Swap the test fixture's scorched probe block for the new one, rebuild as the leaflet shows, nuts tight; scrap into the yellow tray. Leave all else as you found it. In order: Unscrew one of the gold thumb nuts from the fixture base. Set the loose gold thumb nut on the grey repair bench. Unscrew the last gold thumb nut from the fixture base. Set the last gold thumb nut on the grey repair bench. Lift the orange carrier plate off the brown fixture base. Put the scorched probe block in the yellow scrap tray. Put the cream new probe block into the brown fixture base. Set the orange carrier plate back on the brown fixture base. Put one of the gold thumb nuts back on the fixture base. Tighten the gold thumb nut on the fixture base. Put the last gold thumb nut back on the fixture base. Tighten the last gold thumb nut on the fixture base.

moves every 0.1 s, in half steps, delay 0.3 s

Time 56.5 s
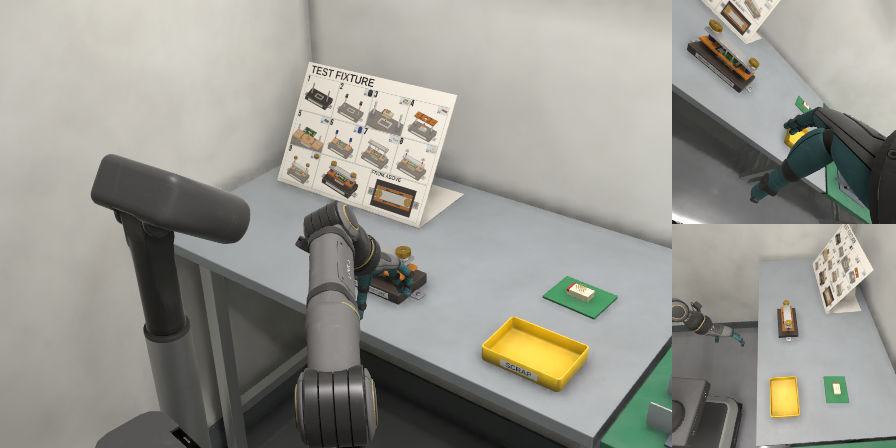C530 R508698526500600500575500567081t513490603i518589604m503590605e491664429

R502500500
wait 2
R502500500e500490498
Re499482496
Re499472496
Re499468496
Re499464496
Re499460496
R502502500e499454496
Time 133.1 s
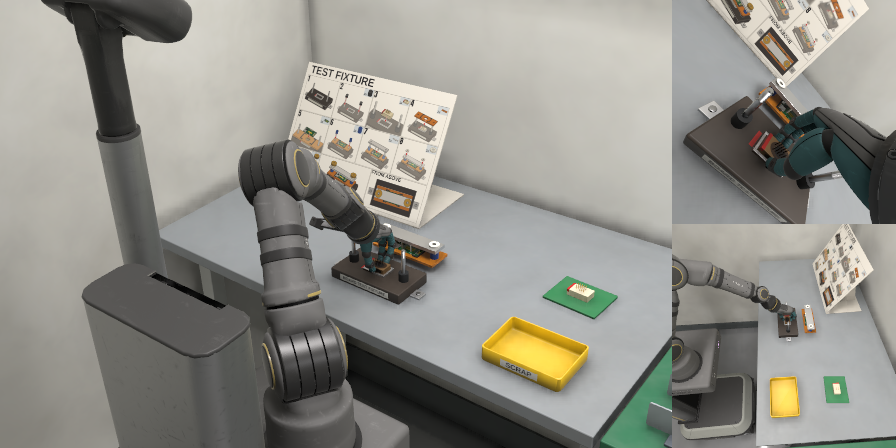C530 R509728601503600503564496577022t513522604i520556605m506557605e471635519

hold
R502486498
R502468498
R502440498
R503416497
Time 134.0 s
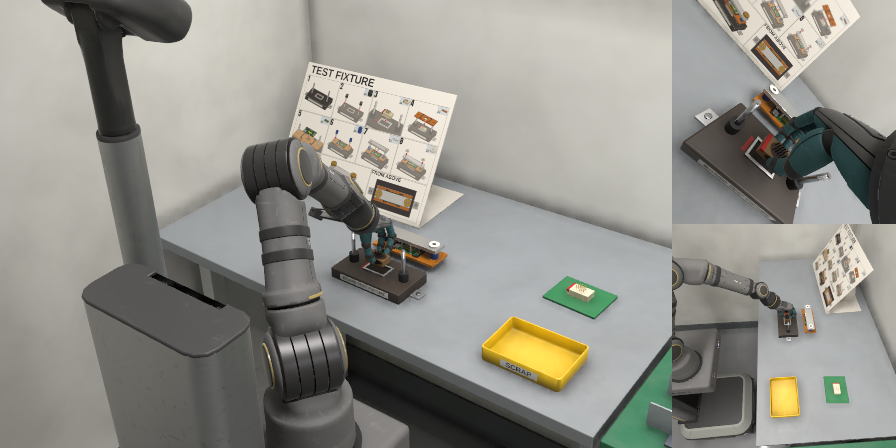C530 R509719601503600503564496577021t513522604i521555605m505556605e474631513

R583472412
R590492405500504500500
R593502402498504500500t502518494
R593508402498506500500
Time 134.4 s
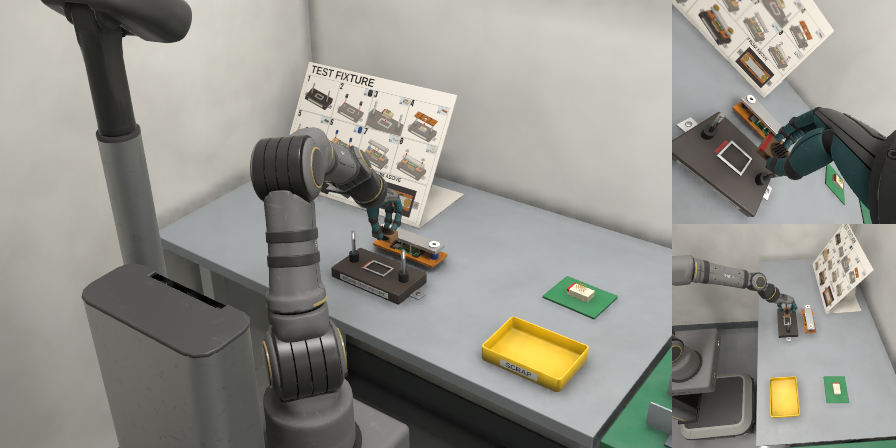C530 R516705594503600504564495577021t513522604i521555605m505556605e479625502

R593514402498506500500
R593520402500506500500
R594524404500506500500
R594528404500508500500
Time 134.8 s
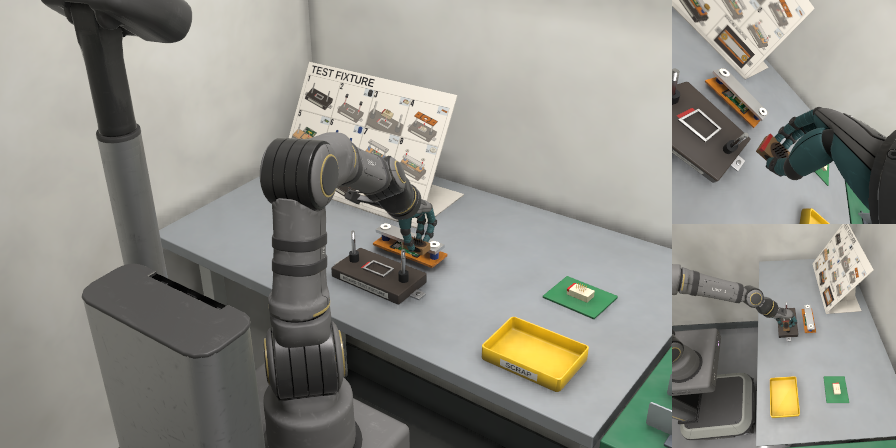C530 R529705580503600503566496575021t513522604i521555605m505556605e482623495

R592528404500508500500
R592530404
R594530404498506498500
R592532406
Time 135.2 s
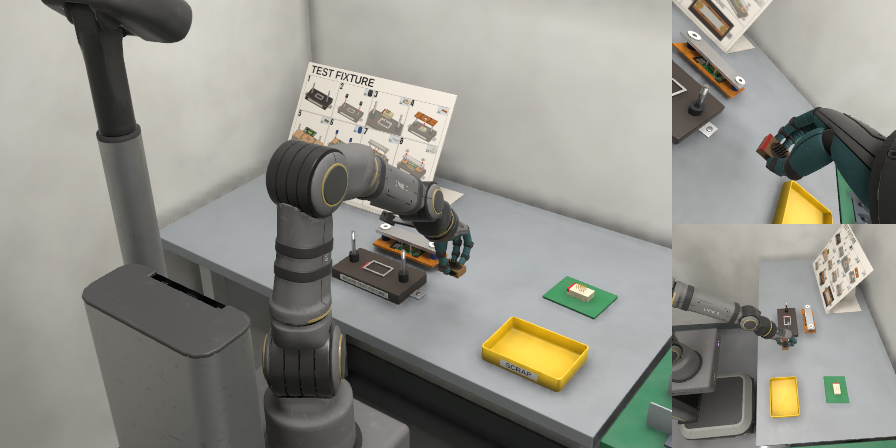C530 R543709565502600503568496573021t513522604i521555605m505556605e485622490

R582536417500504498500
R569540430
R549544451500502500500
R530542469
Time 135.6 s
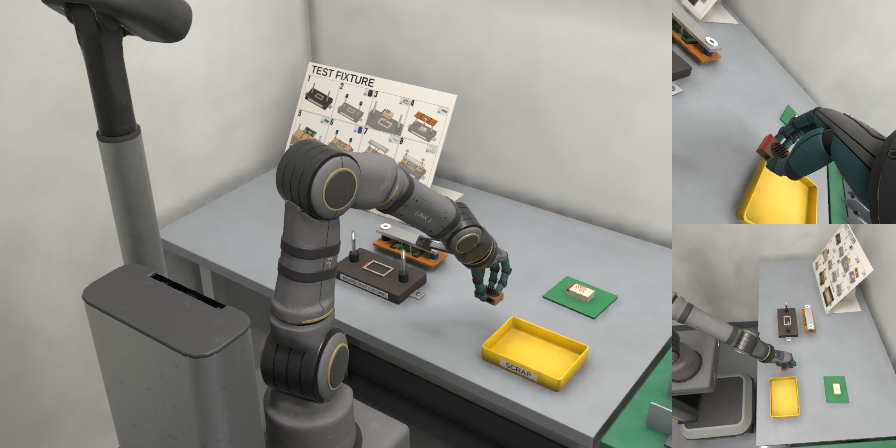C530 R557714550503600503571496571021t513522604i521555605m505556605e489623489

R515538484
R509530492
R505520495
R502510498
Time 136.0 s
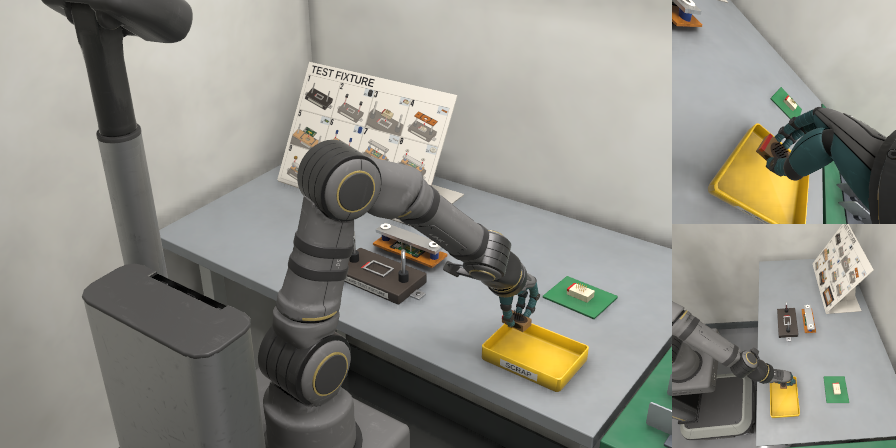C530 R567721540503600503572496570021t513522604i521555605m505556605e496625492

Rt503518495i498490497
hold
hold
hold
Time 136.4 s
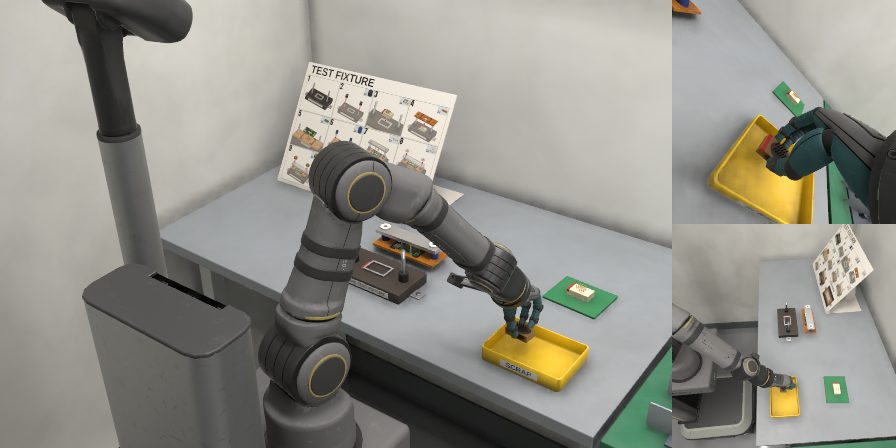C530 R567724539503600503572496570021t513522604i521555605m505556605e498625492

hold
R502510500
R502520500
R502532500
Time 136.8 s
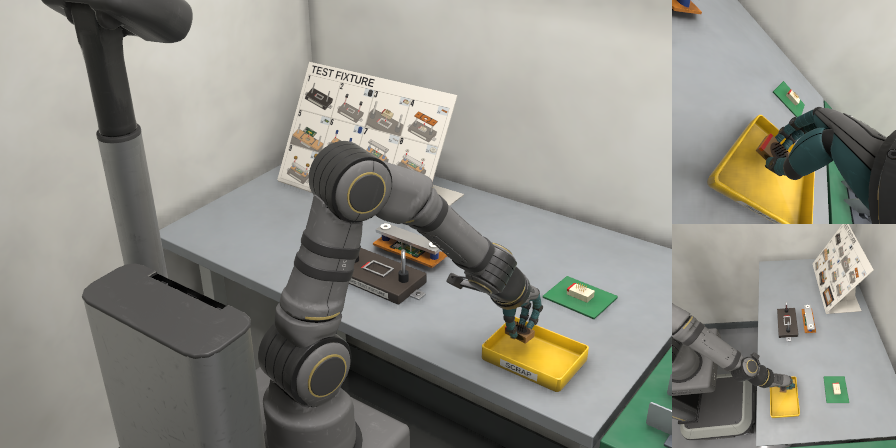C530 R567724539503600503572496570021t513522604i520555605m505555605e498625492

R500536500
R500534502
R500530500
R500524502
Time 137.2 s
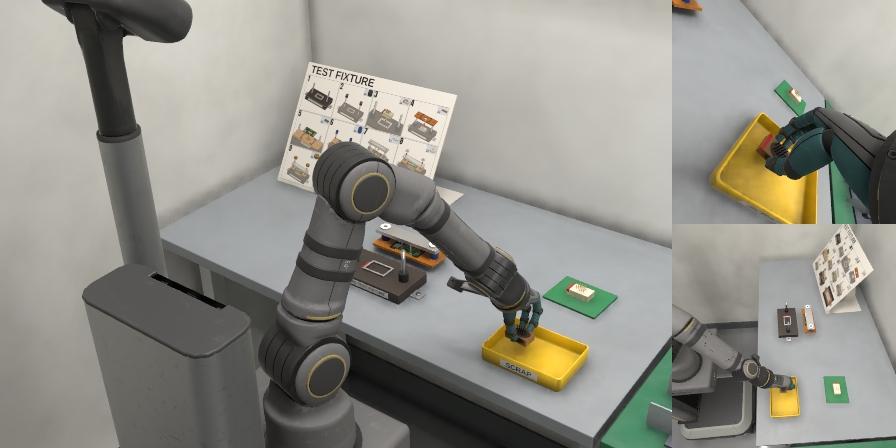C530 R567728540503600503572496570021t513522604i520555605m505555605e501627493

R500518500t501514496i499492498m500495498
Rt500505499i500497499m500498499
Rt500499500i500501500m500501500
R500502500t500499500i500501500m500501500
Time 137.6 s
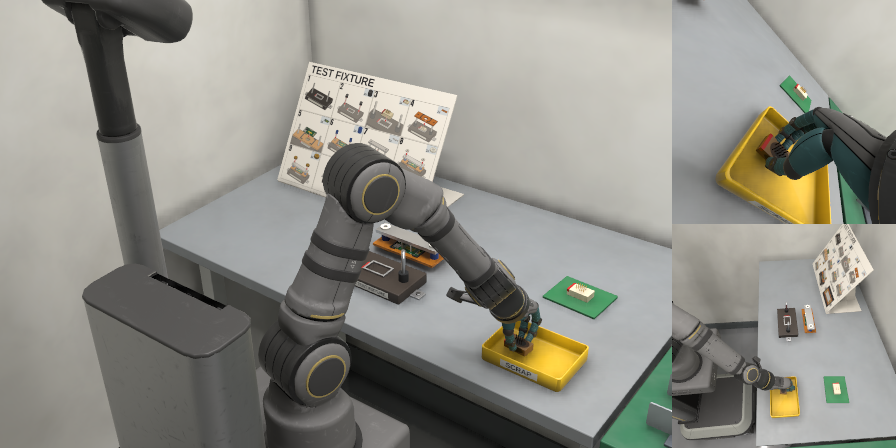C530 R567732540503600503572496570021t513522604i520555605m505555605e503628495

Rt500498500i500502500m500502500
Rt500498500i500502500m500502500
Rt500495500i500506500m500506500
Rt500494500i500507500m500506500
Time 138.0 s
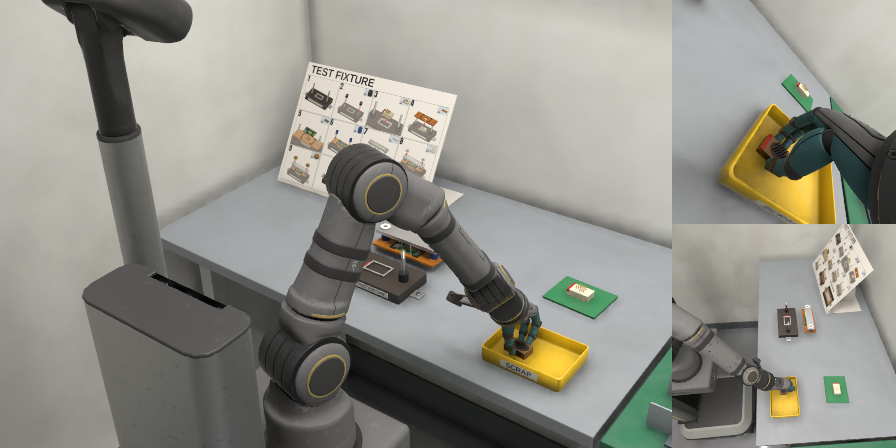C530 R567733540503600503572496570024t513520604i520557605m505557605e503628496

Rm500505500
Rt500498500
hold
hold
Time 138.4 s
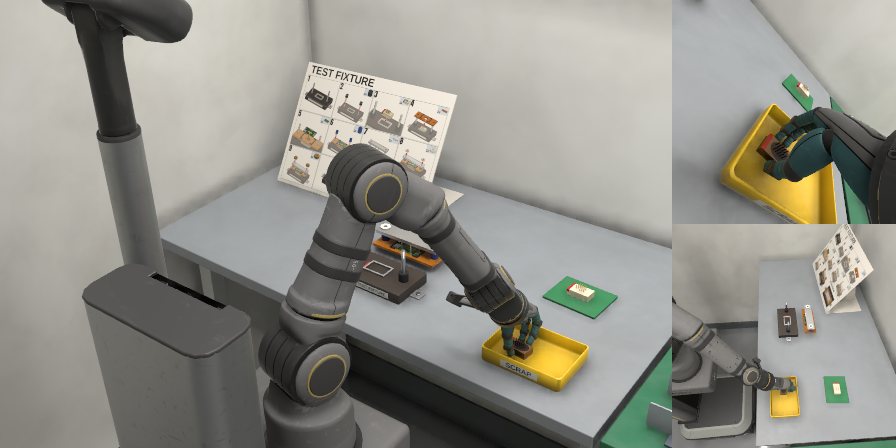C530 R567733540503600503572496570033t513516604i520562605m505562605e503628496

Rm500501500
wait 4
R500500502
hold
hold
hold
R500486500
R500468500
R500440500
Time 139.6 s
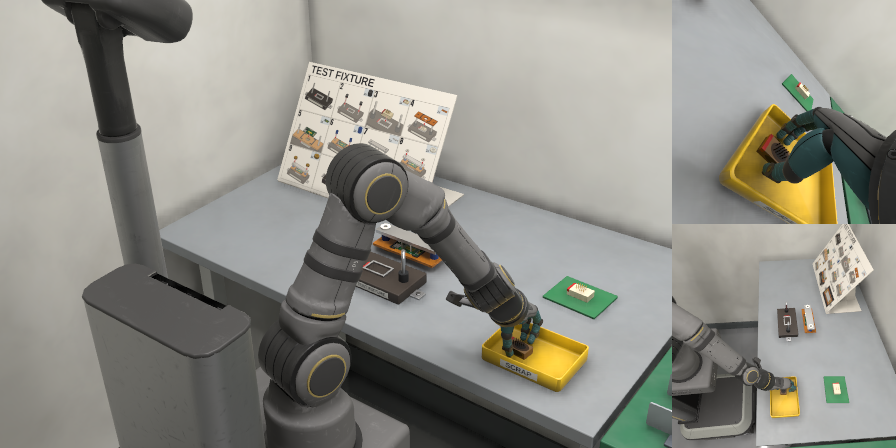C530 R567733540503600503572496570038t513514604i520565605m505565605e503628496

R502414500
R505392503
R510382510500500500500
R531398530
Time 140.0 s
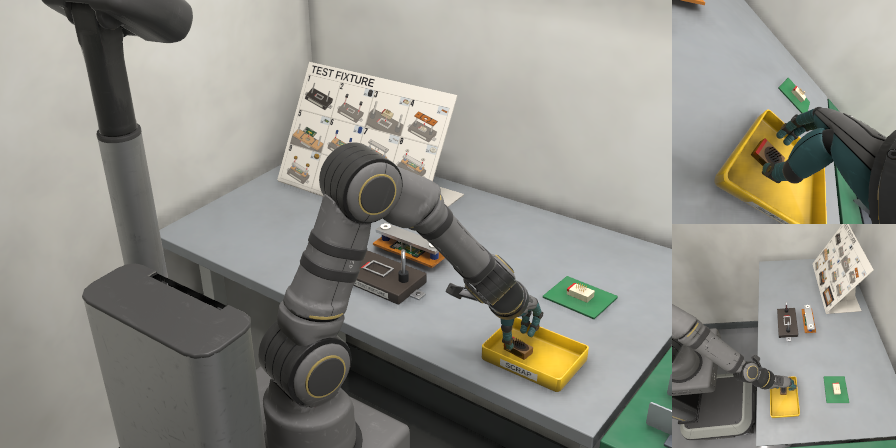C530 R567726540503600503571496570038t513514604i520565605m505565605e499626492

R556424553
R578456577500498500500
R589480591
R592492597
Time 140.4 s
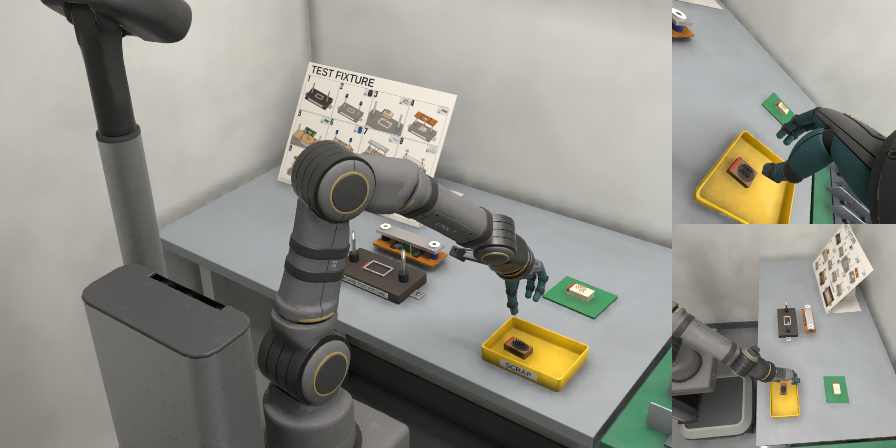C530 R569711543503600503571496570038t513514604i520565605m505565605e493624489

R595498600500498500500
R595500600
R595504600502496500500
R590520595
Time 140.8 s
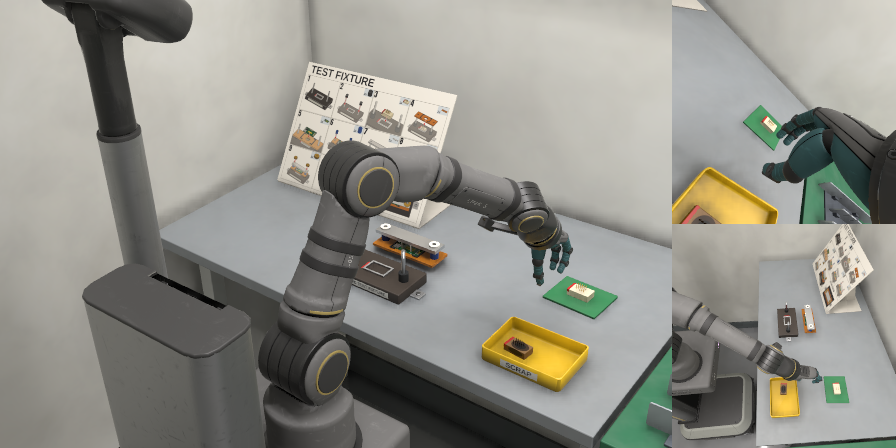C530 R585706558502600503571496571038t513514604i520565605m505565605e504631503

R582540585
R558564561502498498500
R534580536
R514578515
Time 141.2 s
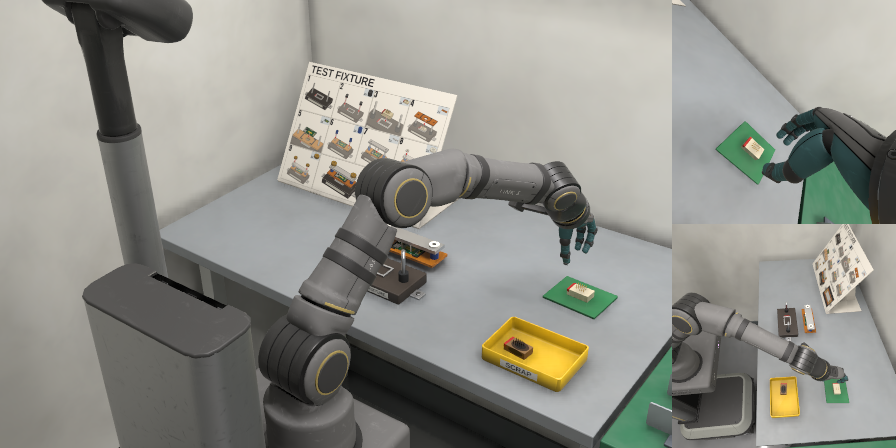C530 R598708572502600502570497572038t513514604i520565605m505565605e513641512

R505566505
R502550500502500500500
R502534500
R500522500
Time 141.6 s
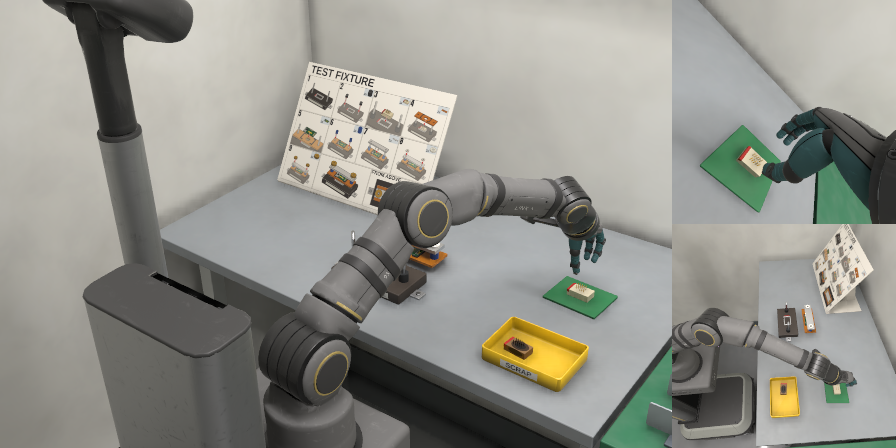C530 R604719578503600502569496572038t513514604i520565605m505565605e521653517

hold
hold
hold
hold
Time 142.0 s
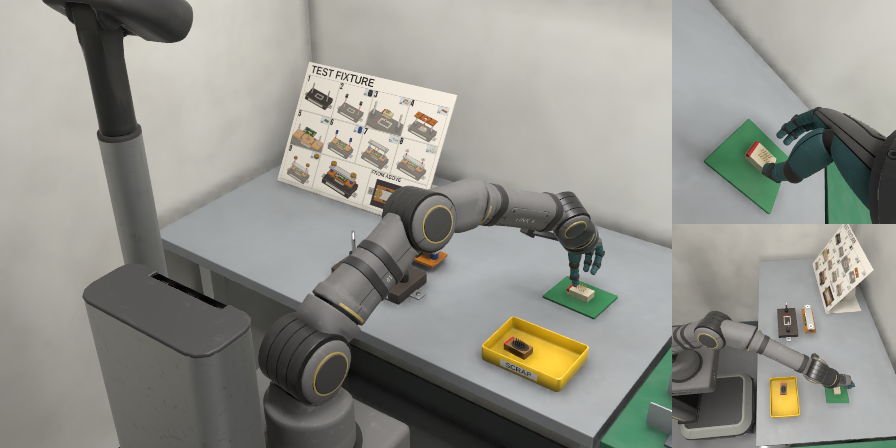C530 R604725578503600503569496572038t513514604i520565605m505565605e522656518

R500508500t500502500i500499500
R500516500t500508499i499496499m500497499
R500526500t500502500i500499500m500499500
R500530498500502500500t500508499i499496500m500496500
R500530498t500497501i500500501m500499501
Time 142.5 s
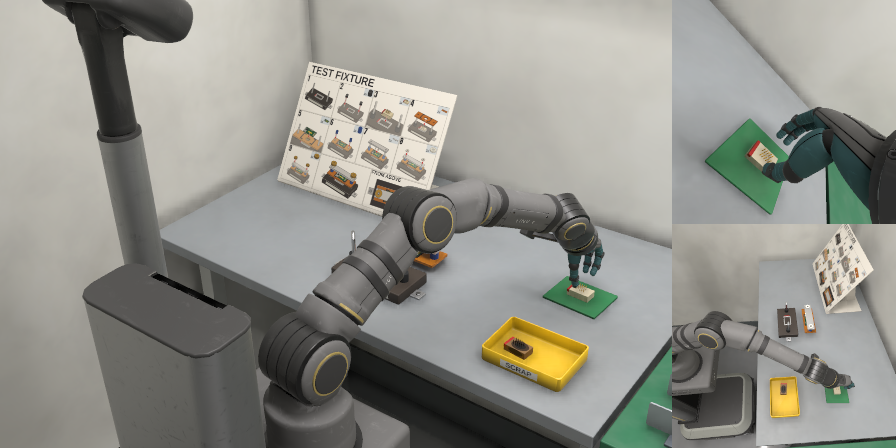C530 R604726578503600503569496572035t513516604i520564605m505564605e523656518

R500528498
R502520500
R502516500t500498500
hold
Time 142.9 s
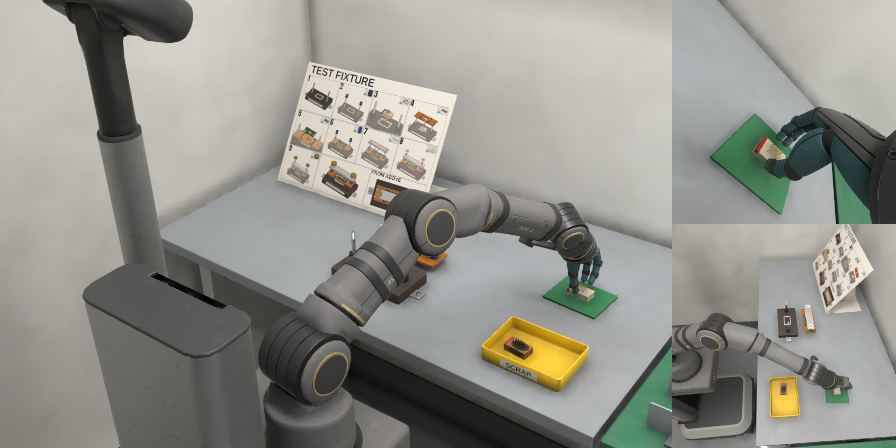C530 R604730578503600503569496572030t513519604i520562606m505562605e523657518

hold
hold
Rt500504500i500495500m500497500
Rt500506500i500493500m500495500
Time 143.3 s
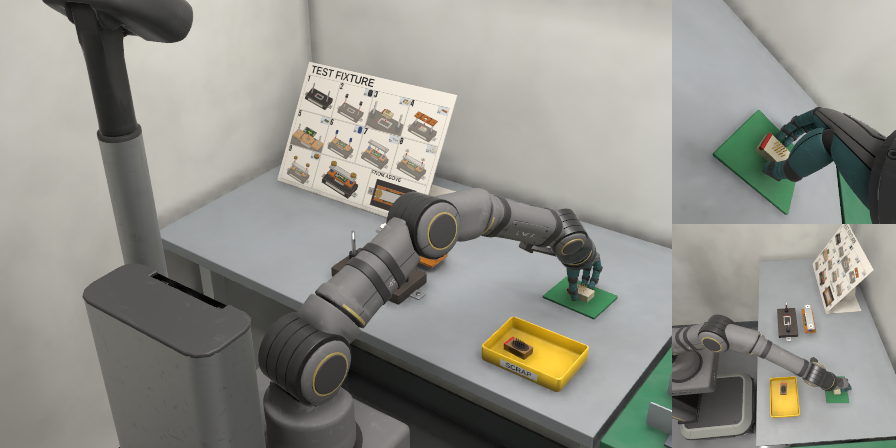C530 R604733578503600503570496572034t513516605i520562606m505562605e524658518

Ri500493500m500495500
Rt500505500i500493499m500495500
Rt499500500i500498499m500495500
Rm500497500
Rt501508498i500495499m500498499
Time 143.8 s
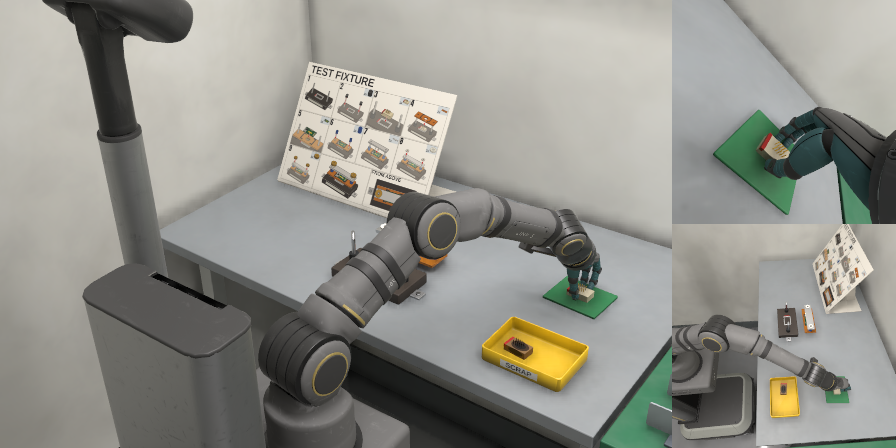C530 R604733578503600503570496572024t513520605i520557606m505558605e524659518

Rt502517495i499492498m500495497
Rt502522493i499489497m500493496
Rm500492497
Rt502519494i498489497
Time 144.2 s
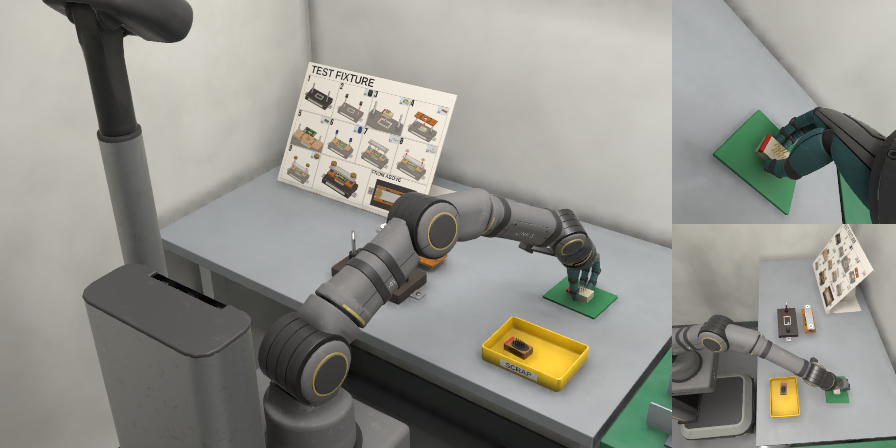C530 R604733578503600503570496572023t513520605i520555605m505556606e524659518

hold
hold
R498486500
R494470501
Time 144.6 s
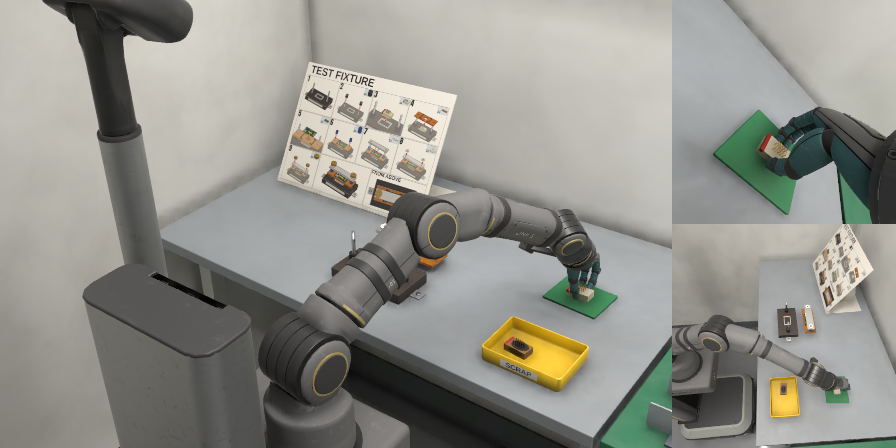C530 R604733578503600503570496572021t513522604i521555605m505556605e524659518

R478446505
R459432509
R428428516
R403436523502498500500e422424500
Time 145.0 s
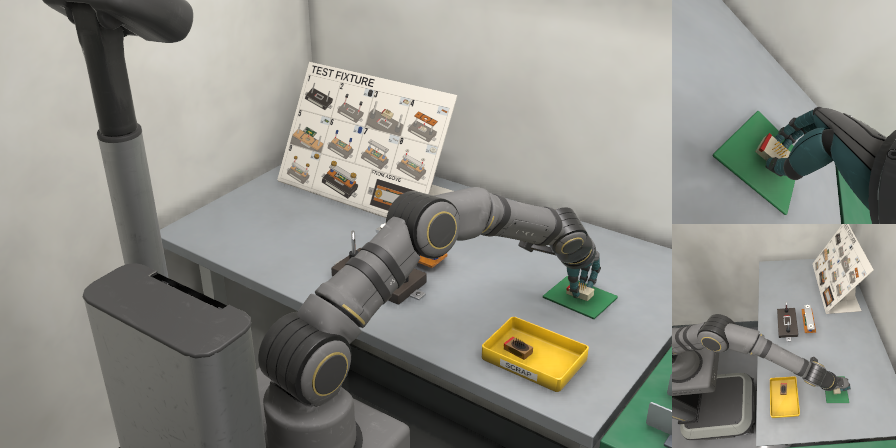C530 R604731578503600503570496572021t513522604i520555606m505556605e523658518

R385446527504498499500
R377454528504498499500
R375458527504498501500
R373462529506496501500
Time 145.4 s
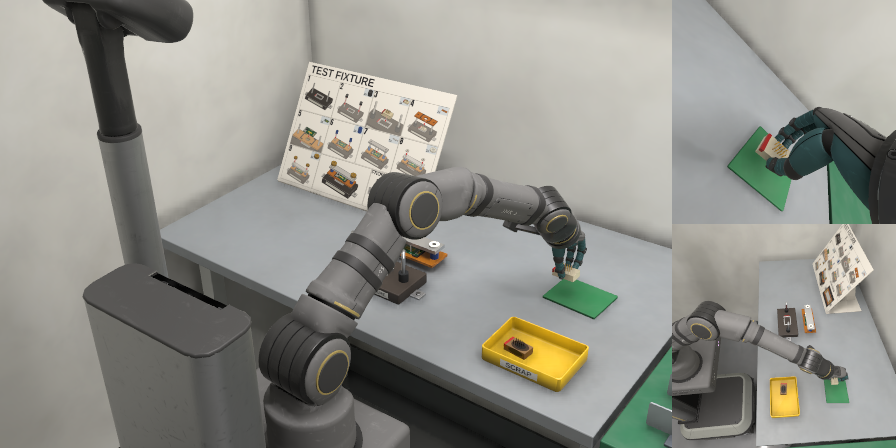C530 R594721581503600504569495572021t513522604i520555606m505556605e515648518

R373462527506496501500
R373462529506496499500
R371462530506496499500
R371462530506496499500
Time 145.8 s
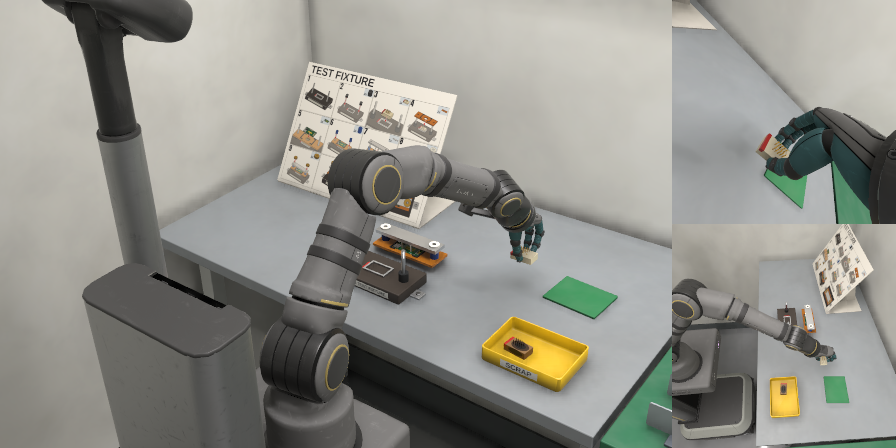C530 R575714585504600507568493573021t513522604i520555606m505556605e502637516

R371468530506496501500
R371472530506496501500
R371480530506496501500
R369488530506496499500
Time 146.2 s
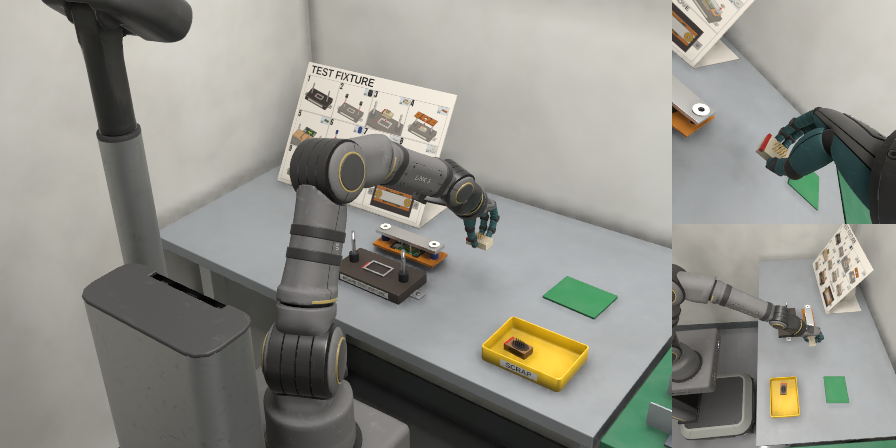C530 R552707591505599511567489574021t513522604i520555606m505556605e486630511

R367496531506496499500
R369506530
R379528528504498499500
R395554525t503519494
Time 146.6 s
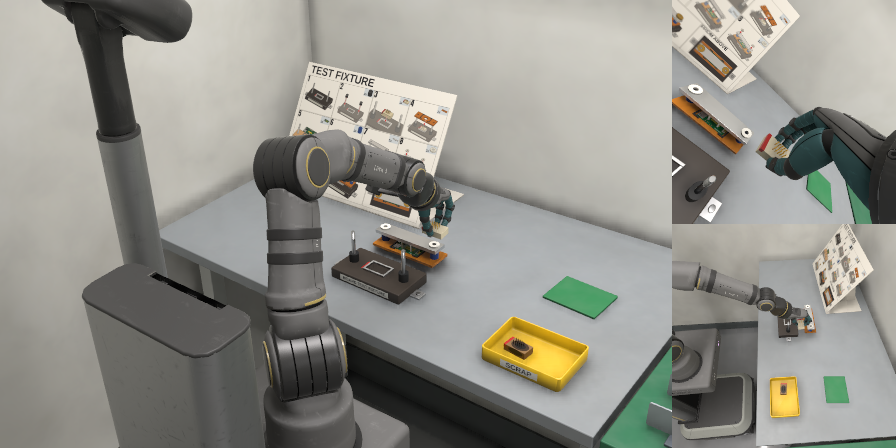C530 R534704595505599514565486574021t513522604i520555606m505556605e477628508

R428576518502498500500
R459586509
R484578503
R496564501
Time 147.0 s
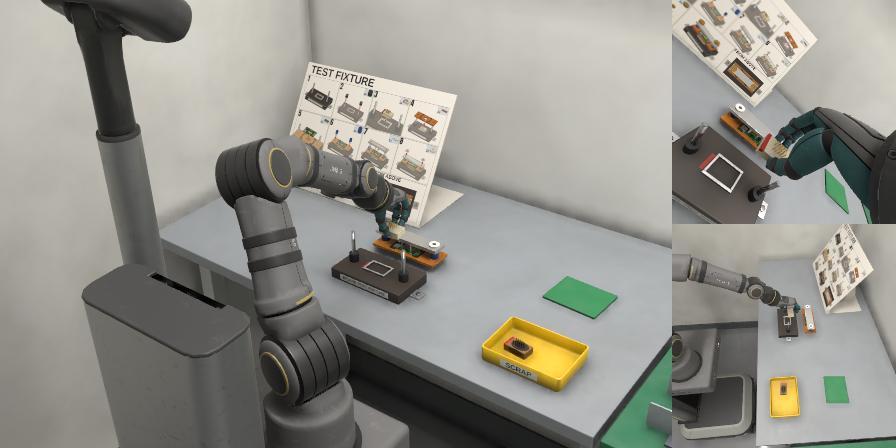C530 R512709600505598517564484575021t513522604i520555606m505556605e461632510

R500548500
R502534498
R502520498
hold
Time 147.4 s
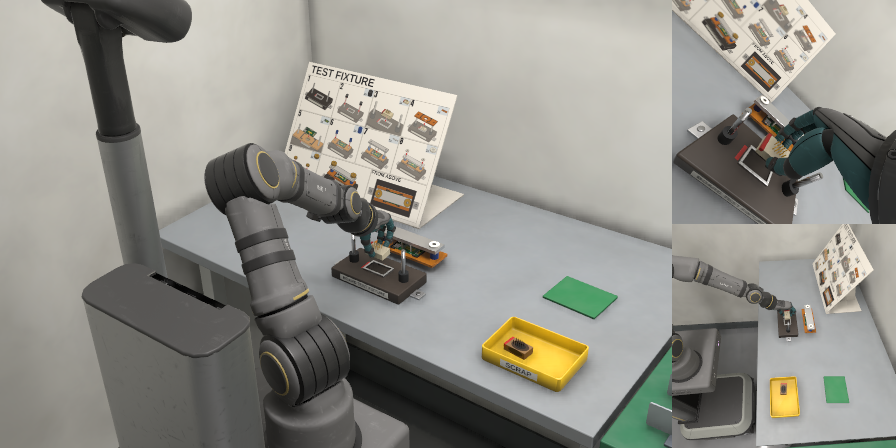C530 R509720601505598517564484575021t513522604i520555606m505556605e460635515

R502502500
hold
hold
hold
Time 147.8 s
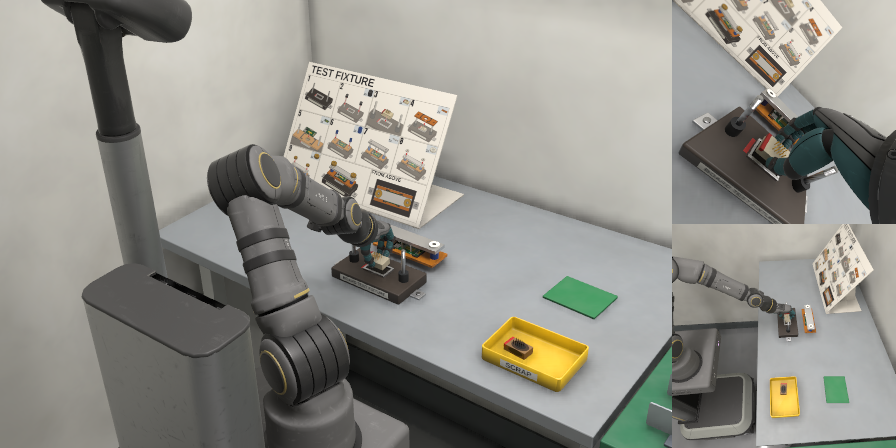C530 R509725601505598517564484575021t513522604i520555606m505556605e460636517

hold
R502498500
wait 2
R504502499502502502500
R504508499505504503500
R504510499
R502510500
R502506498
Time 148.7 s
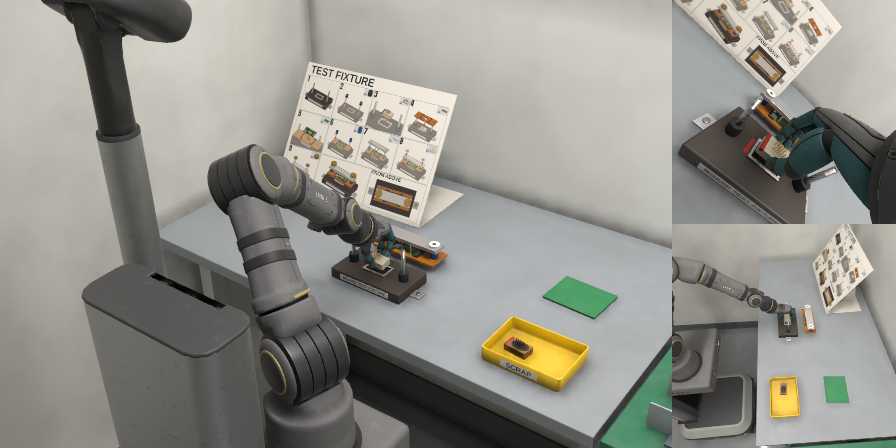C530 R509725601505598517564483575021t513522604i520555606m505556605e460636517

R501504496
R503502493
R502500491
R503502493494500501500
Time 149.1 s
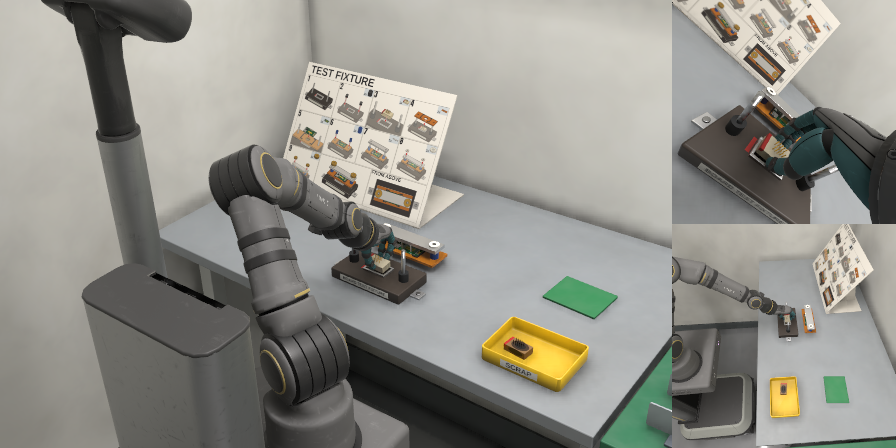C530 R509727601504598519565483574021t513522604i520555606m505556605e461637518

R503502497488500503500
R502504502478500503500
R503506503474500504500t502518495i499488496m499491496
R503508505
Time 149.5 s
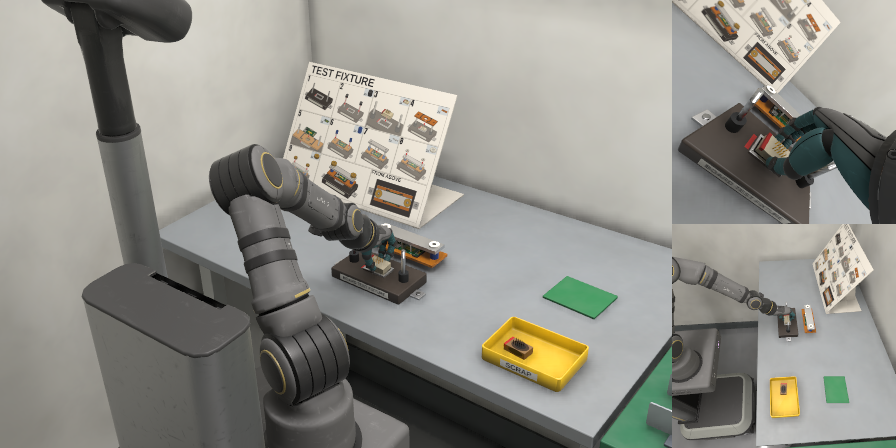C530 R509727600504598517565485574021t514523604i520555606m506556605e461637518

R501506504488500503500t501513496i499491497m499493497
R500504502t500505499i499497500m500498500
Rt500500499i499501501m501501501
Rt500499500i499502500m501502500
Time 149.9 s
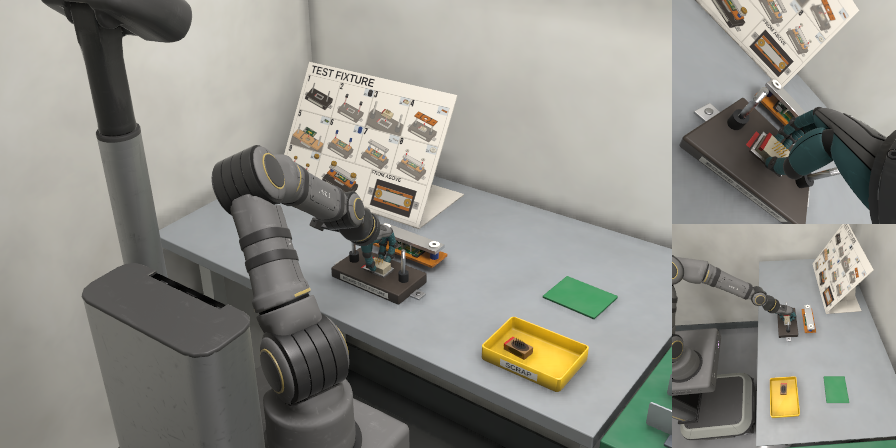C530 R509728601503600507565493575021t514522604i521555606m505556605e461638519

R502500500t500499500i500502500m500502500
Rt500498500i500503499m500503500
Rt500495500i500507500m500506500
Rt500492500i500507499m500508500
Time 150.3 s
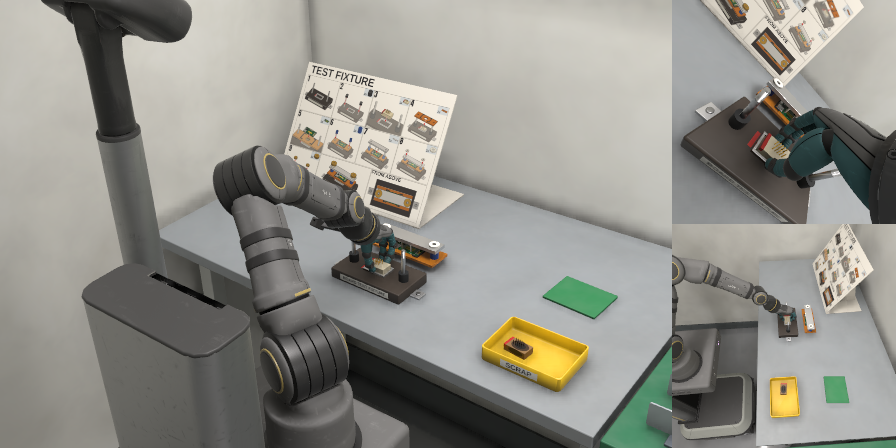C530 R509728601502600505565495575025t513520604i520557606m506558605e462638520

Rt500494500m500505500
Rt500497500
hold
hold
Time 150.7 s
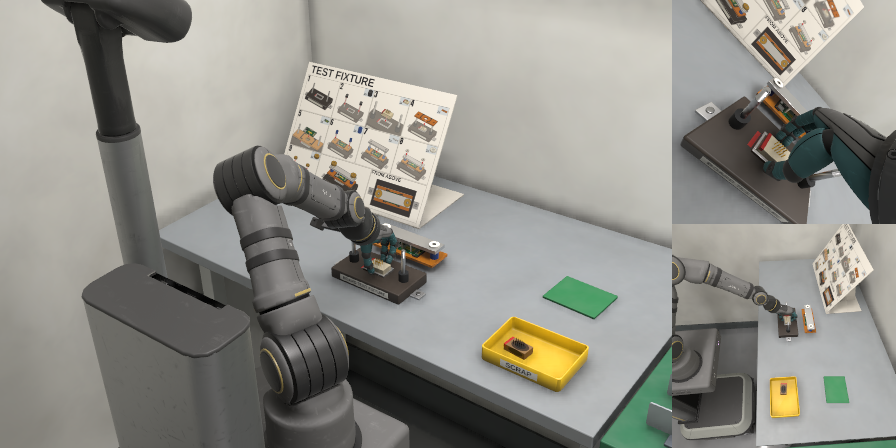C530 R509728601502600505565495575038t513514604i520564605m506565605e462639520

hold
R502484500
R504466501t500498500i500503500m500503500
R513444514t500492500i500508500m500508500
R525432529498500500500t500487500i500513500m500513500e514494499
R550440559495500503500e533514528
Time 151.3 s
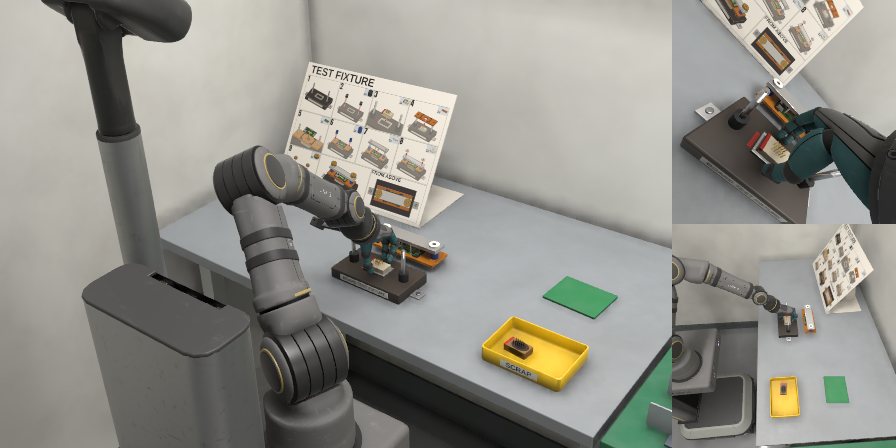C530 R509726601502600505565495575040t513513604i520566605m506565605e462638519

R566460580493498504500
R575484590493498504500
R571500585495498503500
R557514567
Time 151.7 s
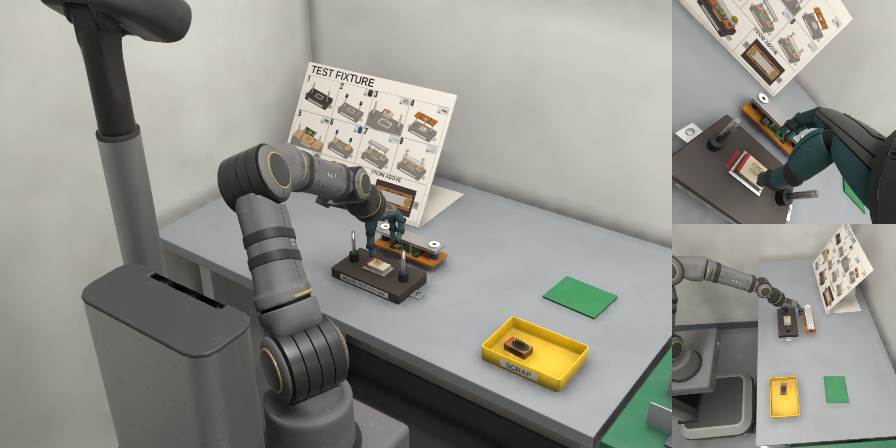C530 R513718606502600504565496575063t513502604i520577605m506577606e464637520

R541524546
R524528527
R514526515
R508518507
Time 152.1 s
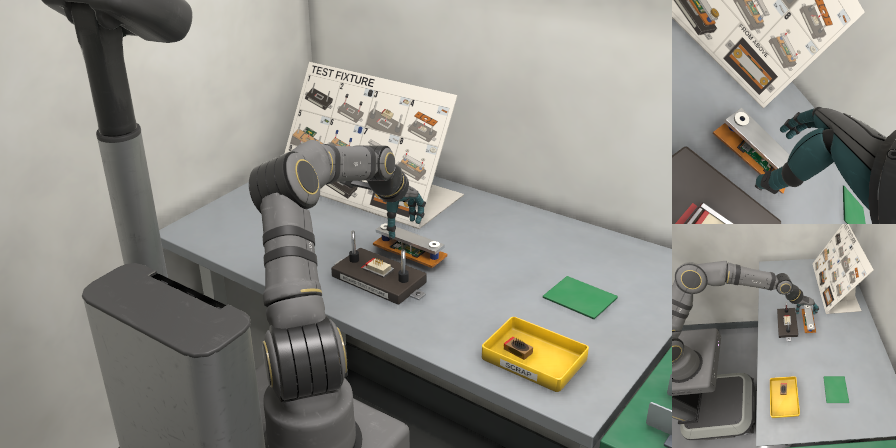C530 R524718619500600500565500576066t513500604i520578605m506578605e473646530

R504510501500500500500
hold
hold
hold
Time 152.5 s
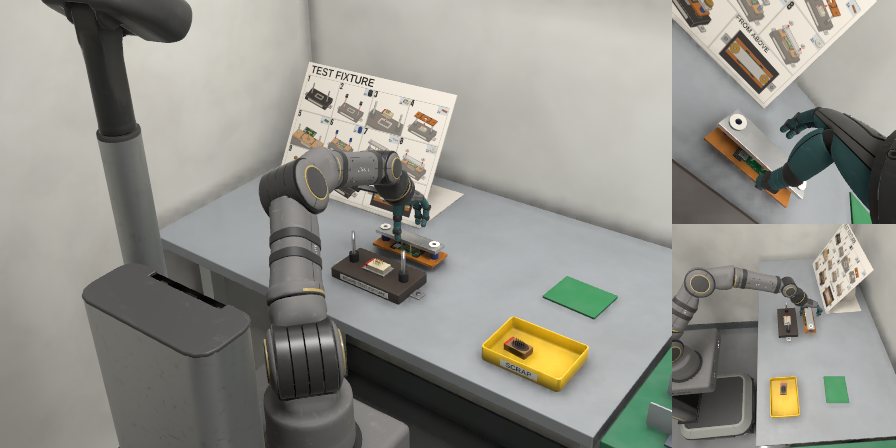C530 R526722622500600500565500576066t513500604i520578605m506578605e476651534

R502510500
R502522500
R502536500
R502544500
R500544498
R500538498
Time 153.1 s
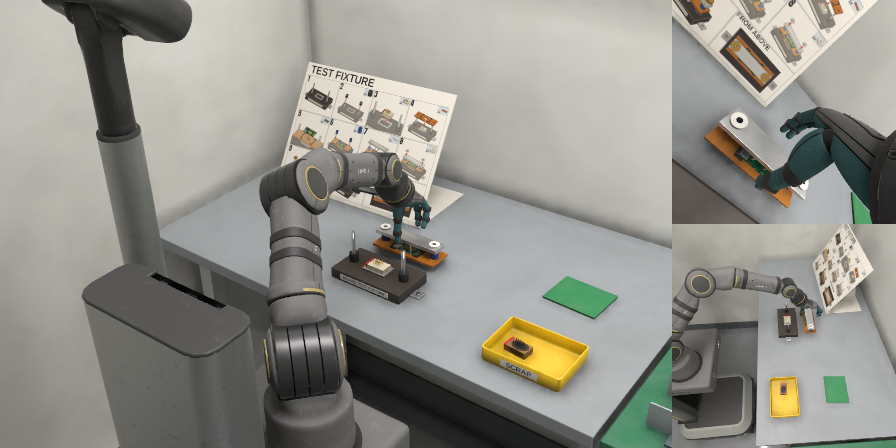C530 R526723622500600500565500576066t513500604i520578605m506578605e476652535

R500530498
R502522500
hold
R502506500
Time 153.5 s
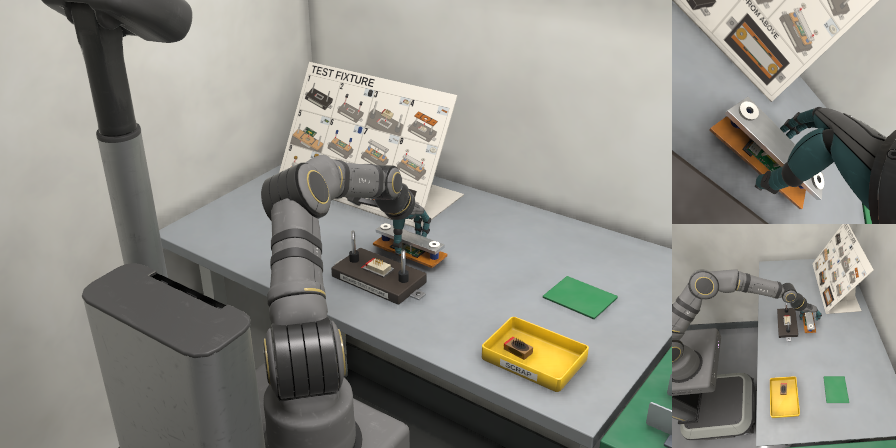C530 R526730622500600500565500576066t513500604i520578605m506578605e476654536

hold
Rt500504500i500496500m500497500
Rt500506500i500494500m500495500
Rt500506500i500494500
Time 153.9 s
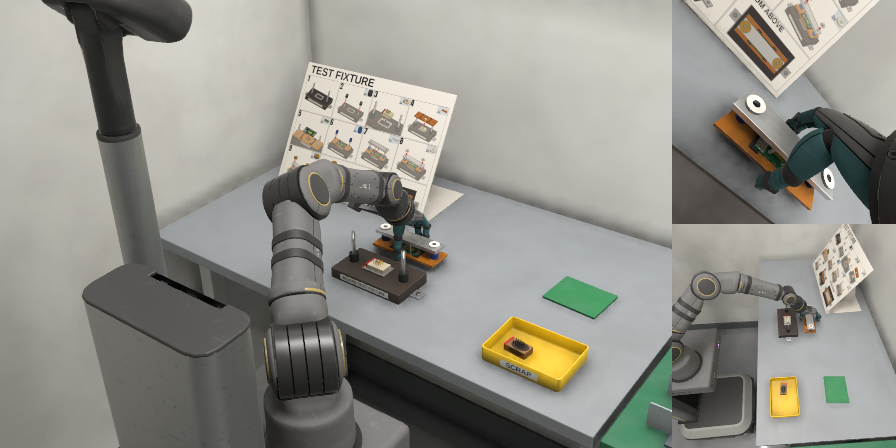C530 R526733622500600500565500576066t513500604i520578605m506578605e477655537

Rt500506500i500494500m500495500
Rt499506500i500494500m500495500
Rt499500500i500499500m500495500
Rt500502500i500499500m500500499
